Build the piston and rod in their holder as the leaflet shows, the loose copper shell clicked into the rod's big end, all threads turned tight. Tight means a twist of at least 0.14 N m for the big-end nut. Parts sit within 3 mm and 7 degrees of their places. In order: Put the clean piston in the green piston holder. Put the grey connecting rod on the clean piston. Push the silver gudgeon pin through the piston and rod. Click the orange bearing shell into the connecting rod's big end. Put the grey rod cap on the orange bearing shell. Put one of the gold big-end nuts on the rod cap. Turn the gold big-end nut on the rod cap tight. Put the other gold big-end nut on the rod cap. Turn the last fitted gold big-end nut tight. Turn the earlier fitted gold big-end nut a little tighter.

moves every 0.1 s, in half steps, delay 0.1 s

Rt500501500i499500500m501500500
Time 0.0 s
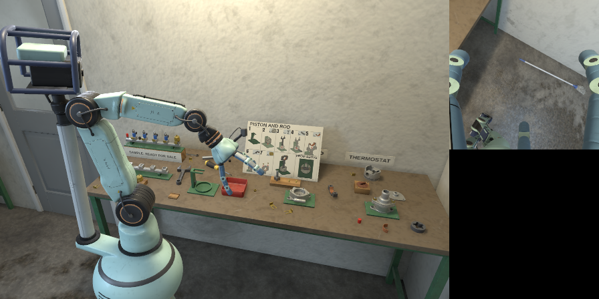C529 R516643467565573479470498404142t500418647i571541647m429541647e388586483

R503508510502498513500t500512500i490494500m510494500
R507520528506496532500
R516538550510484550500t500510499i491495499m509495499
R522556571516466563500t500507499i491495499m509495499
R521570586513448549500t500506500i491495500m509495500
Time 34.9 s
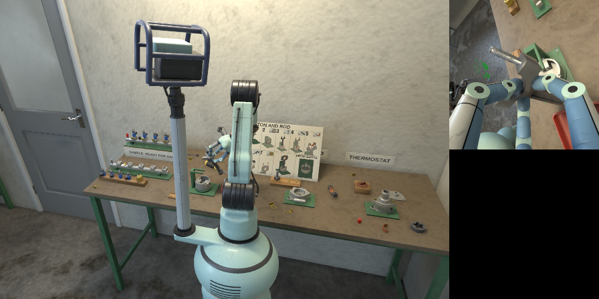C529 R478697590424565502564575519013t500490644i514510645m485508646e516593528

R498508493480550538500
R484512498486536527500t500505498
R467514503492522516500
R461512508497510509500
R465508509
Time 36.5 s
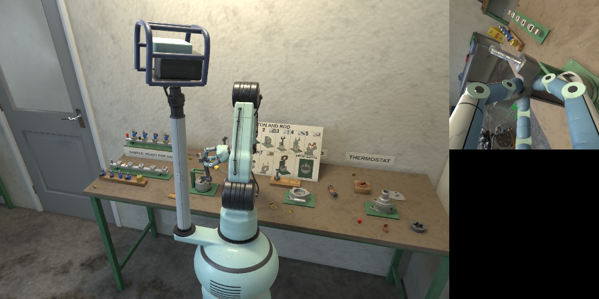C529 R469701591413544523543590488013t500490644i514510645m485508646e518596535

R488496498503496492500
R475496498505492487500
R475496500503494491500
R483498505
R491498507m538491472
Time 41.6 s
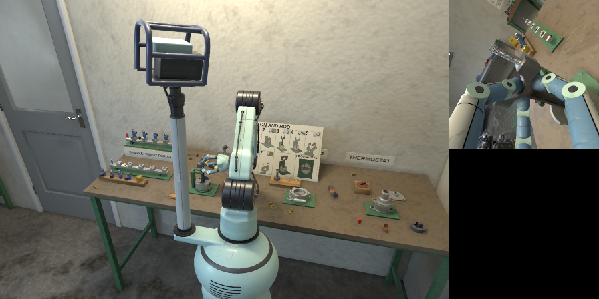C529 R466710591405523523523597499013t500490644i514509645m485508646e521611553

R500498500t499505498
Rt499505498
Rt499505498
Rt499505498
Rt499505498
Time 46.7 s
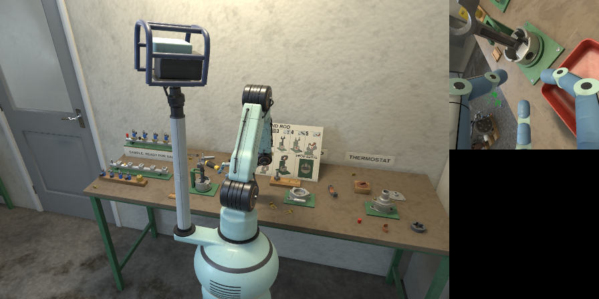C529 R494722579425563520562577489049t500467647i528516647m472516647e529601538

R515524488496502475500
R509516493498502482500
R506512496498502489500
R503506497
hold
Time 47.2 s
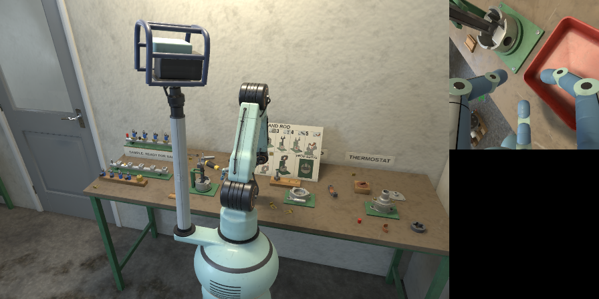C529 R497728577438576519575565485049t500467647i528516647m472516647e525598535

R500500500501500498500
R500500500
hold
R500502500
R498516499
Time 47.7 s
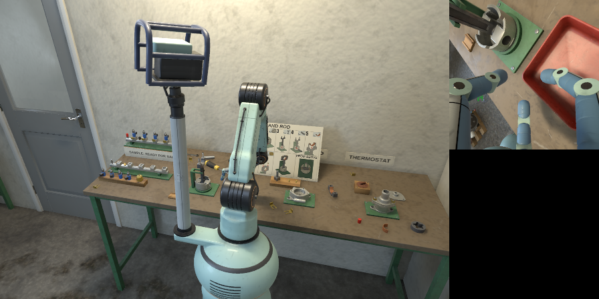C529 R497728577439577520576564485049t500467647i528516647m472516647e525598535

R498530499
R496538499
R498540499
R502532505
R506522513
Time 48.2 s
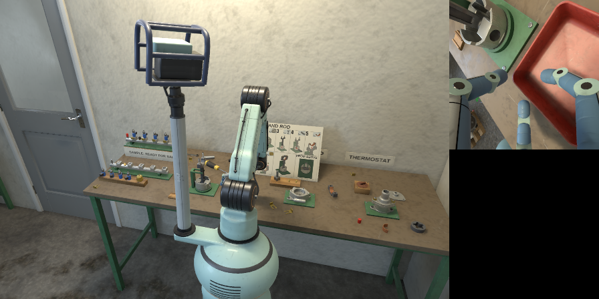C529 R497737577439577519575564485049t500467647i528516647m472516647e527603542

R507510517
R509502518
R505500510
hold
Rm501501499
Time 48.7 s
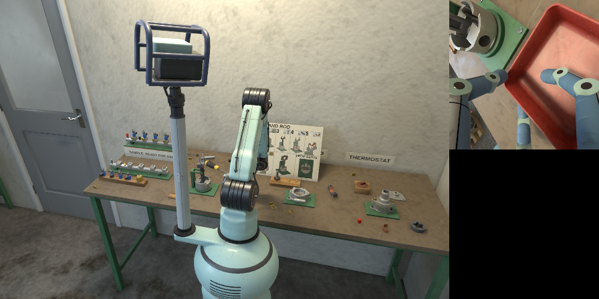C529 R498739580439577519575564485050t500467647i528516647m471516647e528606545

hold
R501500503
R507500515
R515500529499500502500
R519500536
R521500537m500499500
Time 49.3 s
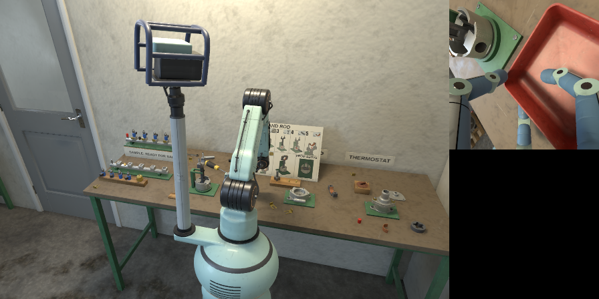C529 R501739584438576519575564485050t500467647i528516647m471517646e529607546

R520500539
R518500538
R516498533m501500500
R513496524
R506486508
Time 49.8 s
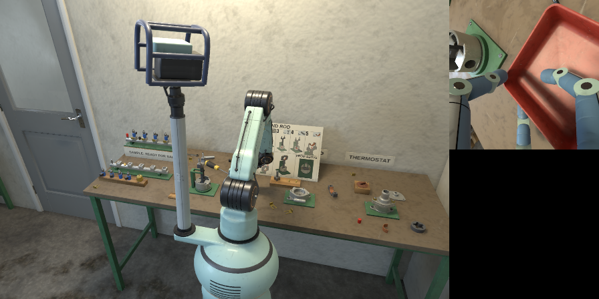C529 R506738594438576519575565485050t500467647i528516647m470516647e531610549

R498474495
R495458490
R496450492
R499456497
R500472500
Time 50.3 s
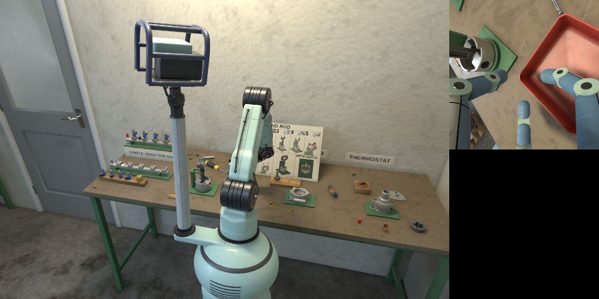C529 R506729593438576520575564485050t500467647i528516647m471516647e529604543

R500486500
hold
hold
hold
R498500506503488492500
R495500509507476486500
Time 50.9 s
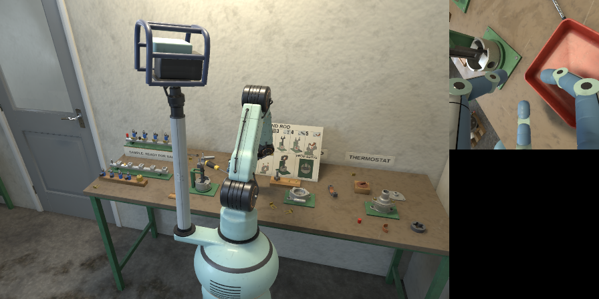C529 R506726593438576519575564485050t500467647i528516647m471516647e528602540

R490498516512460477500
R489498519519444471500
R486498523523430466500
R485498524526420462500
R484498526528416461500
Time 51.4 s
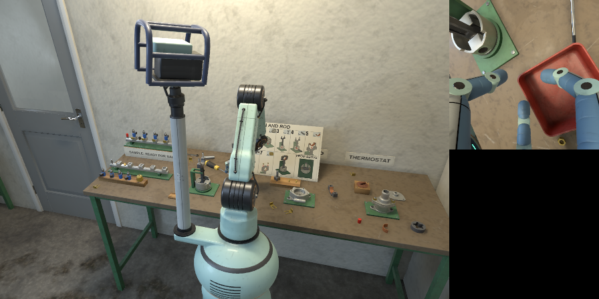C529 R504726597452587506585545529050t500467647i528516647m471516647e522601541

R483500526530416464500
R484500526531418466500
R485500524531416466500
R485498524530414468500
R484500526530414470500
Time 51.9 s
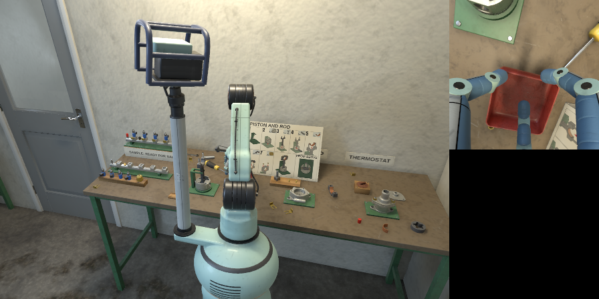C529 R500726605481598506541503591050t500467647i528516647m471516647e512600541

R483500530529414472500
R482500532528414474500
R482500534528412474500
R481500536526410473500
R477500541522412474500
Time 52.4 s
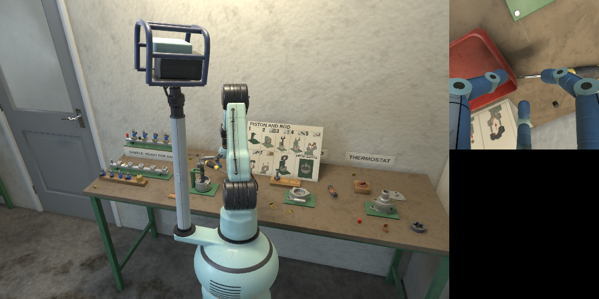C529 R496726614496597524457477587050t500467647i528516647m471516647e506600541

R477500547523412472500
R475500553521412471500
R471498558518412468500
R469500563514412465500
R466500567513412464500
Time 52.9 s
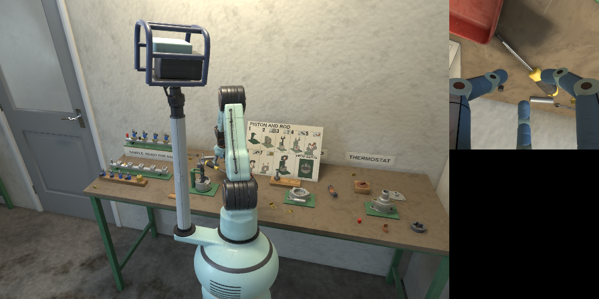C529 R489726628495592538403486520050t500467647i528516647m471516647e503603545

R465498568509412463500
R465498568505412461500
R465498570499412460500
R465498570495414460500
R465498568489414460500
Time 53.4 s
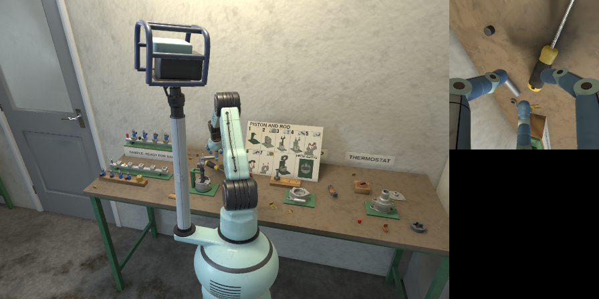C529 R479725647495592538423521440050t500467647i528516647m471516647e498614555

R466500567482416460500
R469502563480424466500
R473506558480434474500
R482516545485450482500
R491528526493474491500
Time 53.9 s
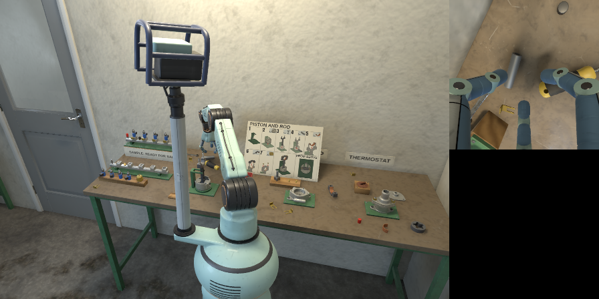C529 R471726664505598520492521402050t500467647i528516647m471516647e489639570

R498526512499492497500
hold
hold
hold
hold
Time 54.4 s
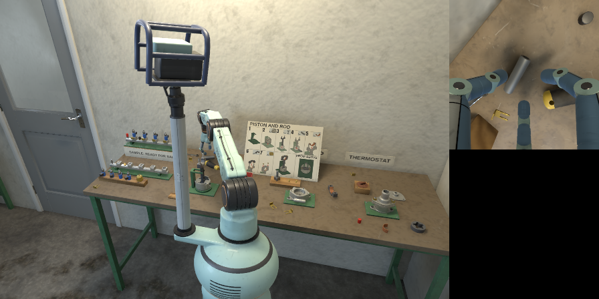C529 R470731667506598517505517402050t500467647i528516647m471516647e488651574

R502520505500496500500
R506538508500494500500
R506546508502494501500
R504542508
R502536507
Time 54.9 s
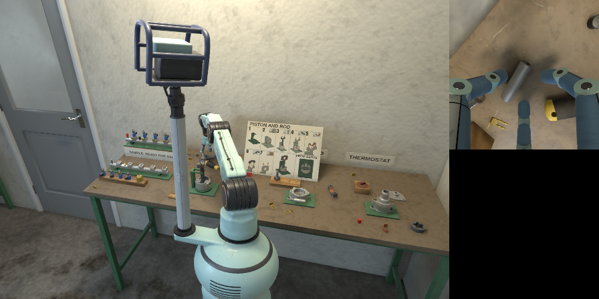C529 R471738669505598518508518402050t500467647i528516647m471516647e488655575

R502528507
R501514503
R502504501
hold
hold
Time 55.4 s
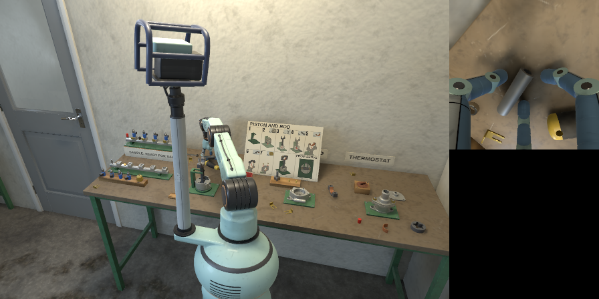C529 R472744670505598519509518402049t500467647i528516647m472516646e488660576

Rt500506500i494497500m505498501
Rt500512500i489494500m510495501
Rt500513500i489494500m510494500
Rt500513500i489494500m511494500
Rt500503499i496498498m505497498
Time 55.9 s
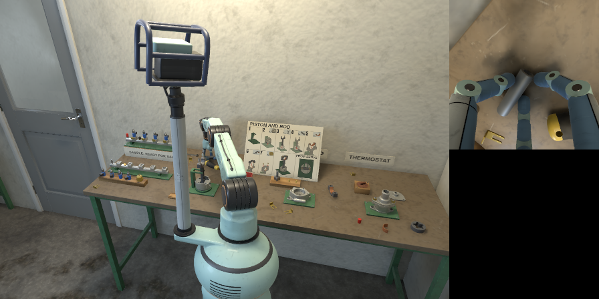C529 R472744670505598519508518402028t500479647i519511647m480511647e488660576

Rt500509495i488492493m512492493
Rt500517490i480487486m520487486
Rt500520489i479486485m522486485
Rt500522489i483485487m517486488
Rt500521489i487486489
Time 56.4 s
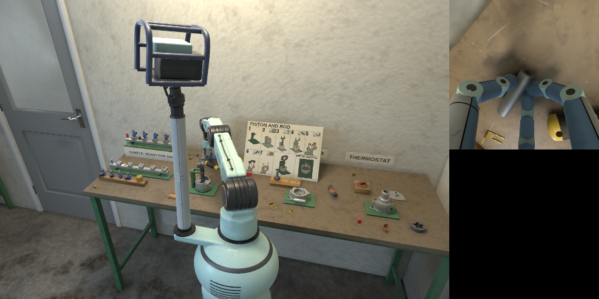C529 R472744670505598519508518402012t500481646i506510642m494510642e488660576

hold
hold
R498478489
R498456476502500501500
R509448467513504505500
